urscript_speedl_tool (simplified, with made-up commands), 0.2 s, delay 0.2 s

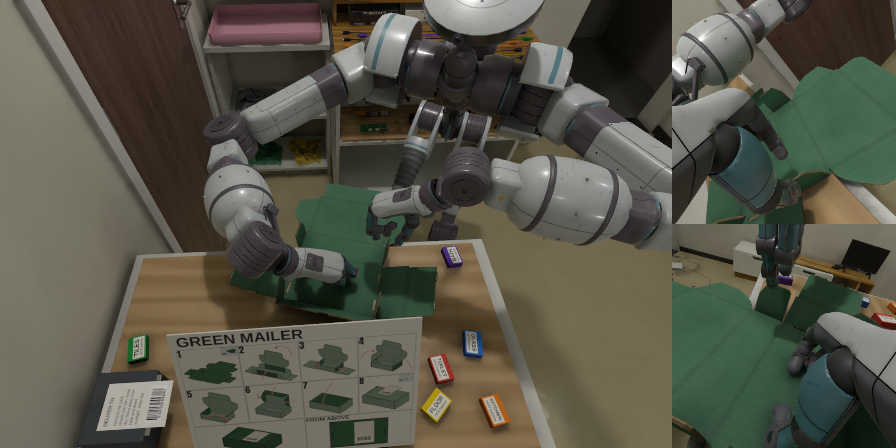R -18 804 463, 4 96 28, 99 0 -15, 27, tips 24 25 133, 25 91 135, 9 55 93. L 124 712 511, -2 100 -8, 97 0 -22, 17, tips 21 -32 153, 23 -84 155, 9 -54 93. Base. Camera 818, 1 79 61, 100 -1 0

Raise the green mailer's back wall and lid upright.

right: speedl(in_tool([0.000, 0.000, 0.000, 0.00, 0.00, 0.00]), a=5)
right: rq_move(175)
right: set_thumb([0.003, 0.002, -0.010])
right: set_index([0.000, 0.000, 0.000])
right: set_middle([0.000, 0.000, 0.000])
left: speedl(in_tool([0.006, -0.001, 0.037, 0.00, 0.00, 0.00]), a=5)
left: rq_move(220)
left: set_thumb([0.000, 0.000, 0.000])
left: set_index([-0.001, 0.007, 0.001])
left: set_middle([0.000, 0.000, 0.000])
set_base([0.000, 0.000, 0.00])
